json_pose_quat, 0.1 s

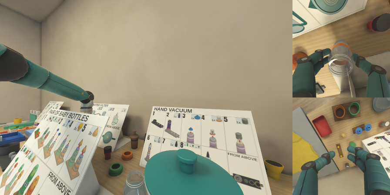R 449 -282 1108, 1 0 -100, 36 93 0, 30, tips 0 -24 145, 12 23 147, -12 23 147. L 504 586 864, 0 1 -100, -38 -93 -1, 52, tips 0 35 146, 12 -34 147, -12 -34 147. Base. Head 28 0. Camera 187 43 1097, 88 47 0, 47 -88 0
{"right": {"position": [0.449, -0.282, 1.108], "rotation": [0.003, 0.184, 0.983, 0.000], "gripper": 0.030, "thumb": [0.000, -0.024, 0.145], "index": [0.012, 0.023, 0.147], "middle": [-0.012, 0.023, 0.147]}, "left": {"position": [0.504, 0.586, 0.864], "rotation": [0.005, -0.981, 0.192, 0.002], "gripper": 0.052, "thumb": [0.000, 0.035, 0.146], "index": [0.012, -0.034, 0.147], "middle": [-0.012, -0.034, 0.147]}, "base": [0.000, 0.000, 0.000], "head": [0.494, 0.000]}

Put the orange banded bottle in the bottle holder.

{"right": {"thumb": [0.000, -0.024, 0.146]}, "left": {"position": [0.504, 0.585, 0.864], "gripper": 0.035, "thumb": [0.000, 0.017, 0.142], "index": [0.012, -0.021, 0.144], "middle": [-0.012, -0.020, 0.144]}}
